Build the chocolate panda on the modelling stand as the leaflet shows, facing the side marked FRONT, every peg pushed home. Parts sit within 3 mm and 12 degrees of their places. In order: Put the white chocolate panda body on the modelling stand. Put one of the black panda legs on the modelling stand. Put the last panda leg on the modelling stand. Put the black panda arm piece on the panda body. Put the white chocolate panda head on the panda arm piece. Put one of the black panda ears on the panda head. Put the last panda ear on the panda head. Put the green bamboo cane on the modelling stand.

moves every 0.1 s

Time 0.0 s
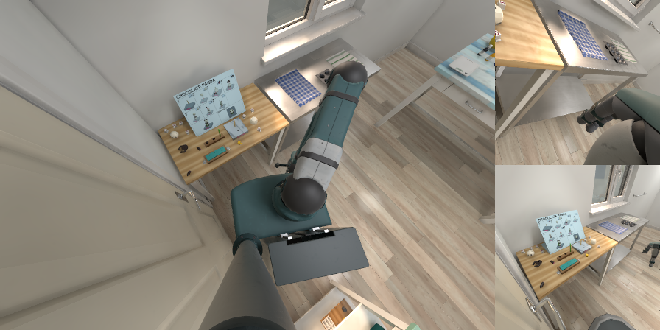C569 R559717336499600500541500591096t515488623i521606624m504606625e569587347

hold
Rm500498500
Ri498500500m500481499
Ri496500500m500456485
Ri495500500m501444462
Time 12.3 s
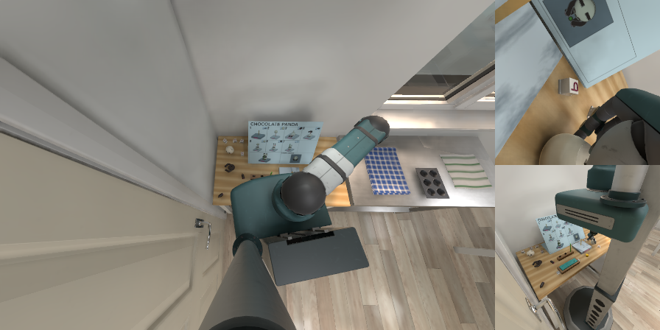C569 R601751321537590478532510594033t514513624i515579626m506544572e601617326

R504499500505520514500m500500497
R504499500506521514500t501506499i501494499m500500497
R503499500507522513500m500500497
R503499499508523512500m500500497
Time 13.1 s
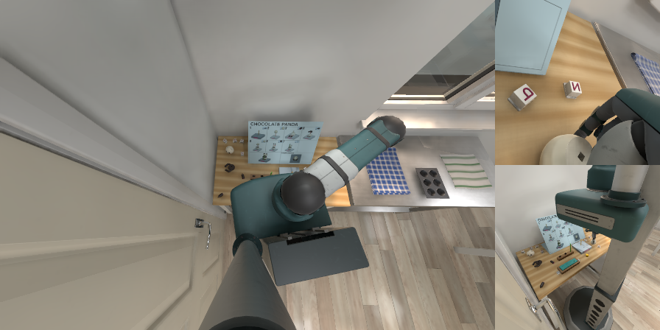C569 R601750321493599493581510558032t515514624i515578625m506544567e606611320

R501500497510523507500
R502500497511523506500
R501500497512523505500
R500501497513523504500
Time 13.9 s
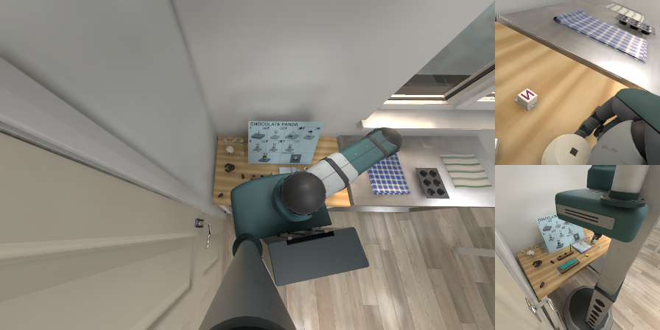C569 R601750320491592539599510499032t515514624i516578625m506544567e609619315

R498502497518520499500
R497502497519518498500
R498503497519516496500
R498504497521515495500
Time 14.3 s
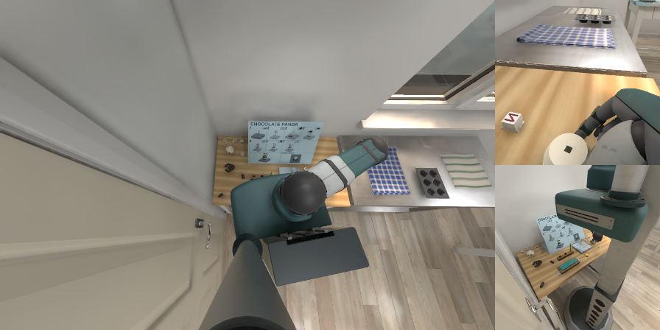C569 R601751320508577564596510476032t515514624i516578625m506544567e607631313

R497504497522514494500
R497504497522512493500
hold
R500500500498499500500
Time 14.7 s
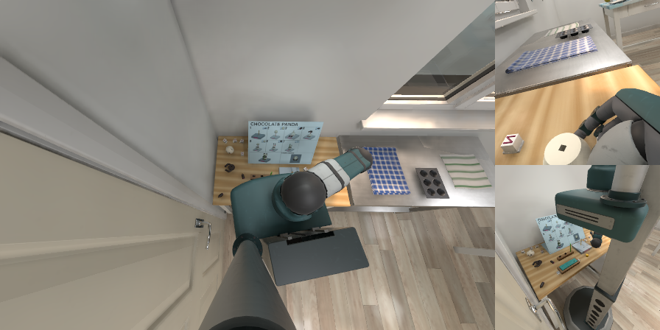C569 R601751320522559578593511466032t515514624i516578625m506544567e603645310

R501499501493497502500
hold
R500500500
hold
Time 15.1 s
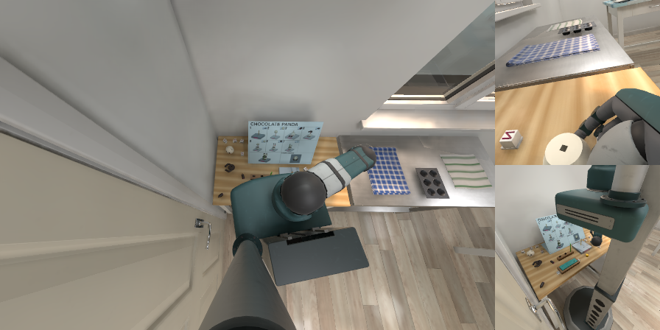C569 R601751319519564575594510467032t515514624i516578625m506544567e604642311

Rt500506500m500500499
Rt500511499i500491499m500501498
Ri500490499m500500497
R500498500t501512499i501489499m500500497
R500495500i501489499m500501498
R500491501m500501498
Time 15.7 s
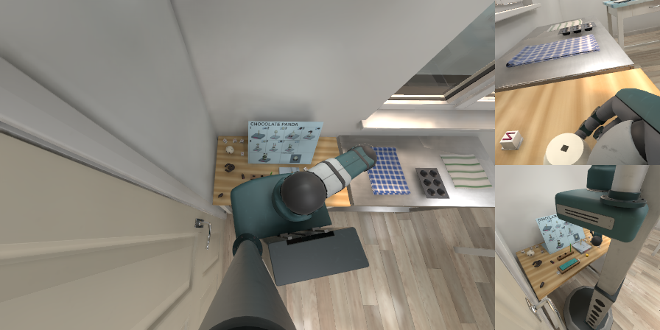C569 R601750319519564575594510467031t515515624i515578625m506544564e605641311

R500488501
R497482508501497499500
R492475519504494498500
R481474524507491497500
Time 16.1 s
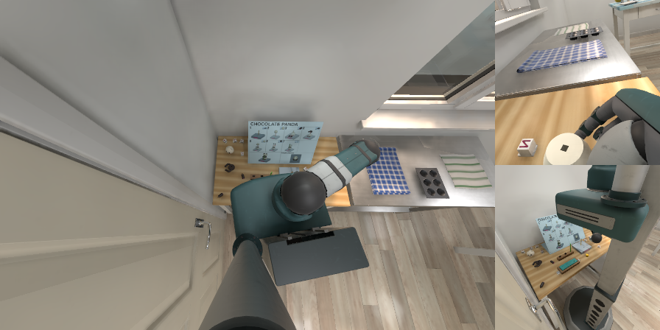C569 R599742323516562577595510472031t515515624i515578625m506545563e604636316

R468478522509490497500
R458474513505488498500
R454466504498487500500
R455464499495486501500
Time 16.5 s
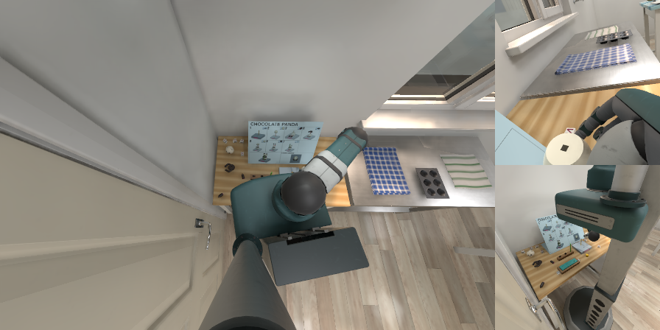C569 R583729329504558582599509489031t515515624i515578625m506545563e595633328

R459469498494486502500
R466482499495488501500
R474496500496490501500
R484502500498493500500
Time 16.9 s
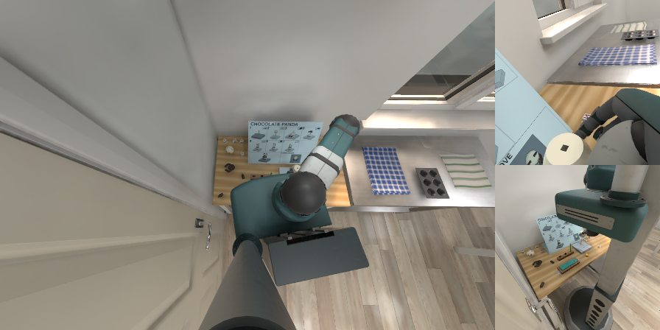C569 R568722328489564576599510506031t515515624i515578625m506545563e587629337

R494502500499497500500
hold
hold
R500505500500499499500
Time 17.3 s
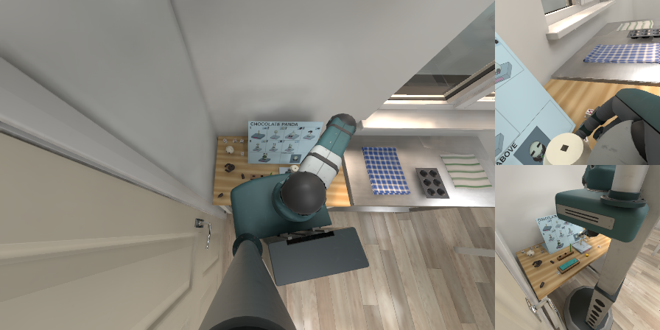C569 R566722328487565575599510508031t515515624i515578625m506545563e586630338

R500510500499498498500
R500510500
R501507500499500500500
R500506500
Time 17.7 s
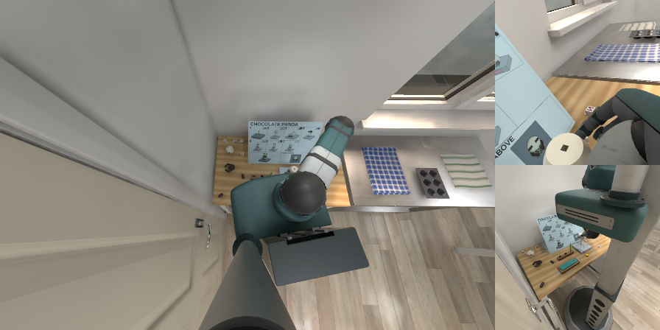C569 R566726328487566574599509510031t515515624i515578625m506545563e585633337

R500506500
hold
hold
hold
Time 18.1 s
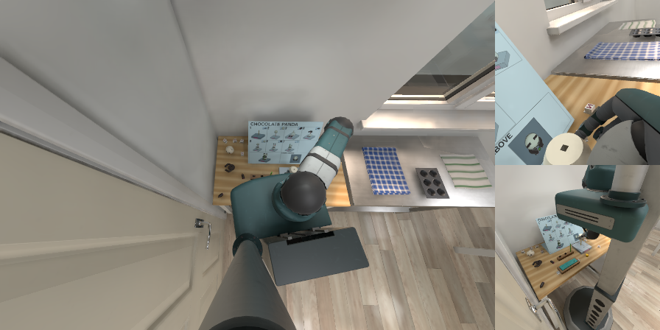C569 R566728328487566574599509509031t515515624i515578625m506545563e585634337

R500508499502501500500
R499516499504502500500
R500518500
R500517500
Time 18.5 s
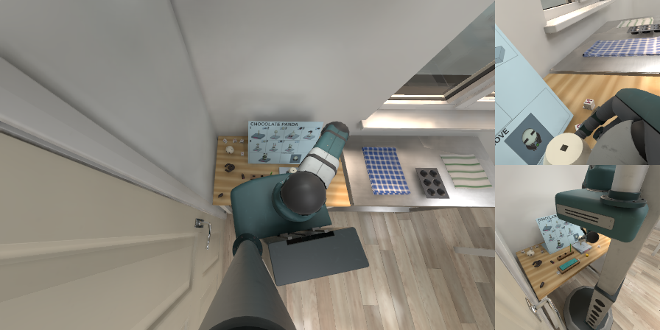C569 R566733328488563576599509508031t515515624i515578625m506545563e584640336

R500518500
R500518500500500500500
R500516500
R500512500
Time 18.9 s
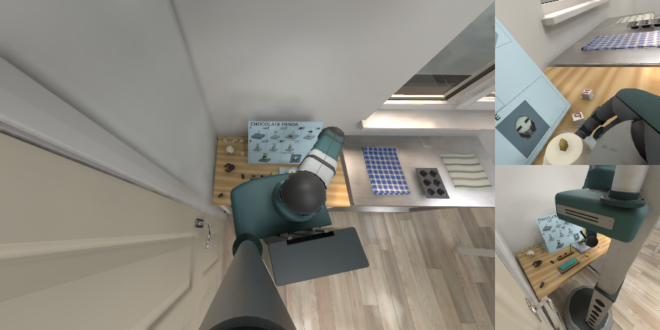C569 R566740328488563577599509508031t515515624i515578625m506545563e582645334

R500506500
hold
hold
hold
R500501500
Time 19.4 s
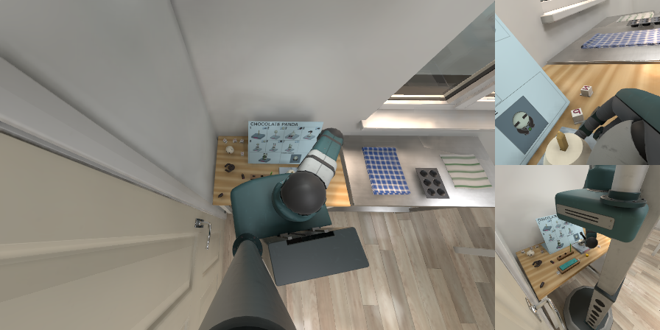C569 R566742328488563576599509508031t515515624i515578625m506545563e582646333

R500505500t500511499e500505500
R500507500e500507500
R500504500e500505500
hold
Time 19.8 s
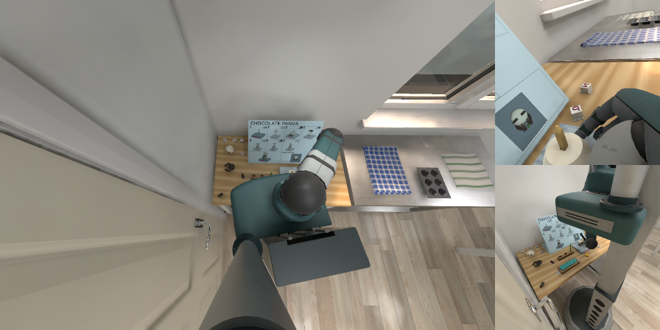C569 R566742328488563577599509508031t515515624i516578625m506545563e582646333

hold
Rt500509499i501490499
Rt500504500i500496500
Rt500499500i500501500
Rt500497500i500503500
Rt500495500i500505500
Rt500494500i500506500m500499504
Rm500499506
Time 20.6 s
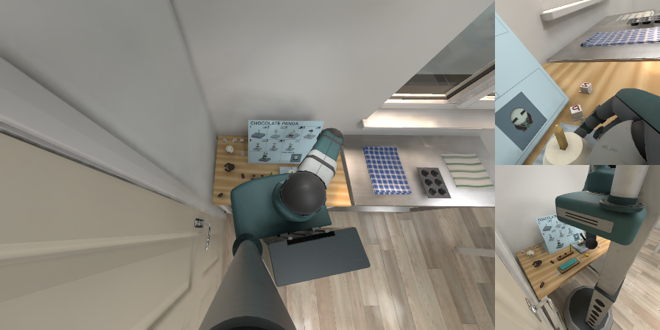C569 R566742328488563576599509508040t515509624i516584626m506544565e582646333

Rt500498500m500500507
Rm500500506
Rm500500505
Rm500499504
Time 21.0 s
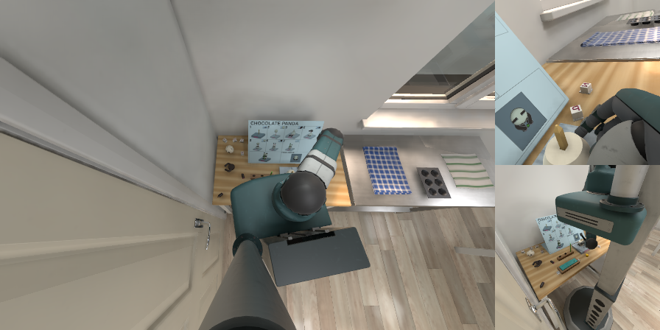C569 R566742328488563576599509508042t515508624i516585626m506544572e582646333

R500492497500501500500
R500482493500502500500
R501477491500503500500
R500477491500503500500
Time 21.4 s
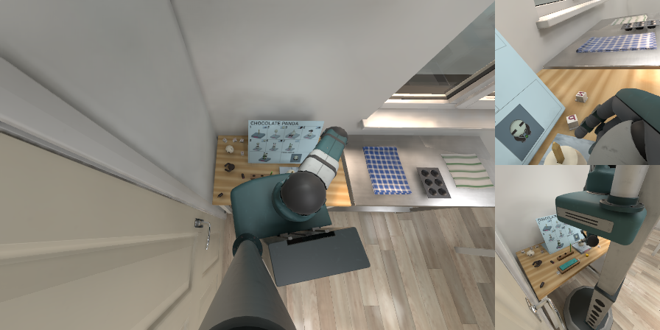C569 R566735325491564577599509505041t515508624i516585626m506543574e585643333

R499484494
hold
R500499500
hold
R500500501500499499500t500503500i500497500
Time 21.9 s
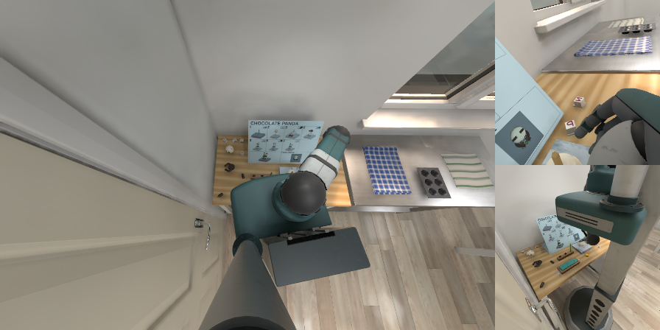C569 R566732324491564577600509504041t515508624i516585626m506543574e586642333

R495497513496489493500t500511500i500488500
R489494528490476484500t500511500
R486493535486469477500t500510500i500488500
R485493535486467475500t500509500i500489500
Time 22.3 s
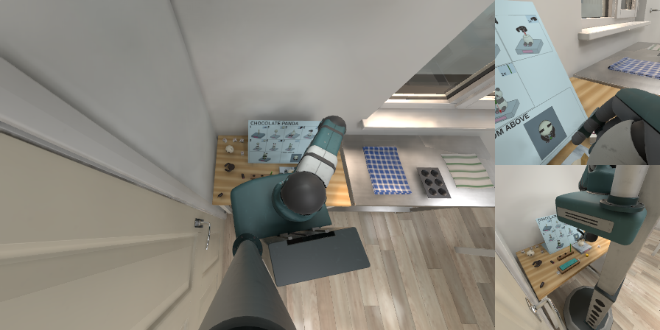C569 R563730333485575564594491533025t515518624i516574626m506543574e579634341

R485494531487468473500t500509500i500494500
R485495525488469472500t500504500
R486497519489471471500t500506499i500490498
R488498514490472470500t500501500i500498500
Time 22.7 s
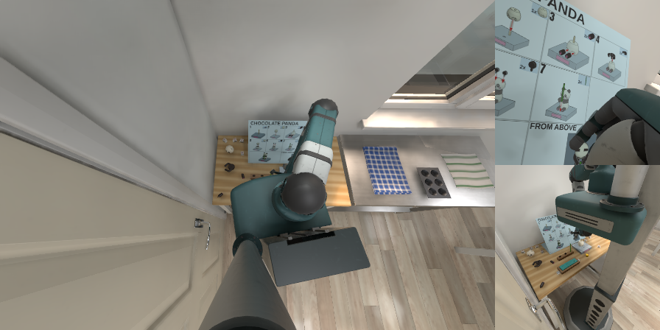C569 R557729343496590543559468574014t515526624i516566625m506543574e567623350

R490500506490473468500t500508498i500492498
R492502498491473467500t500501500i500503500
R489503493491473467500
R485504491491472468500
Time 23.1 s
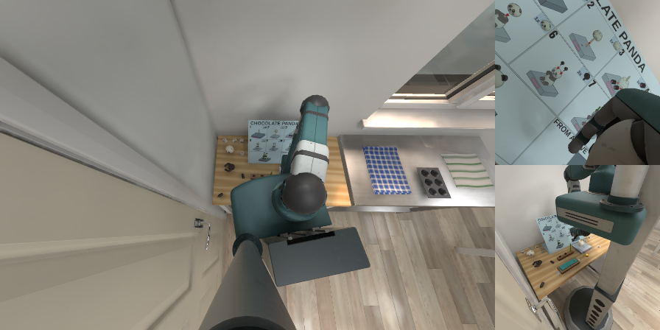C569 R555729344522591534513463592008t515530624i516562624m506543574e559623353

R477503489492470470500
R469501489492468473500
R461499490493465476500
R456498491494463478500
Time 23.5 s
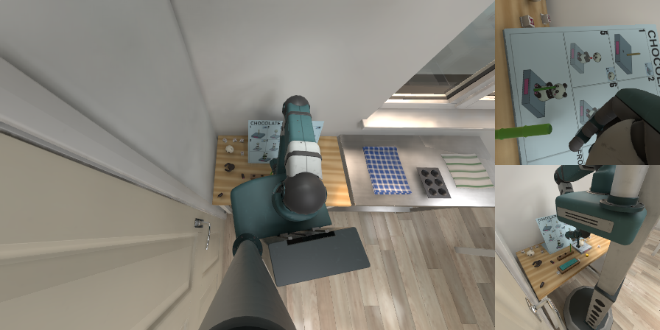C569 R543730339544580541450483585011t515529624i516565625m506543574e541626356

R451497491494462479500
R448496491495461481500
R447495493496463484500
R449495493496466486500
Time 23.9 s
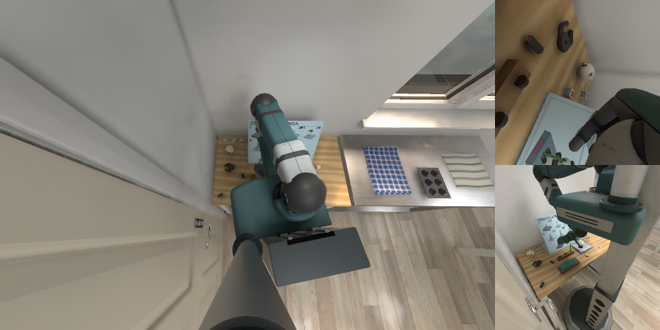C569 R521728336538571560411509545011t515529624i516565625m506543574e510620353

R465497495498478491500
R485499498499491497500
hold
hold
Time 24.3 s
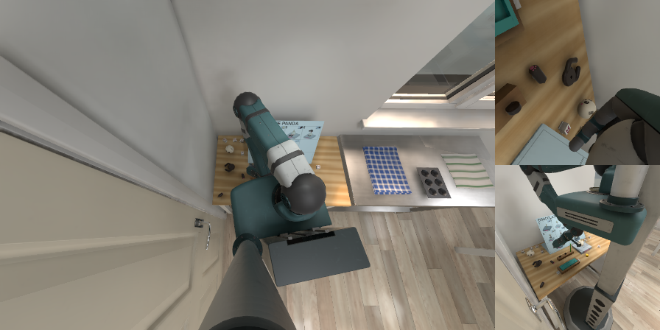C569 R512727335531569565405518525011t515529624i516565625m506543574e498615349

hold
B500500507
B500500522
B500500540
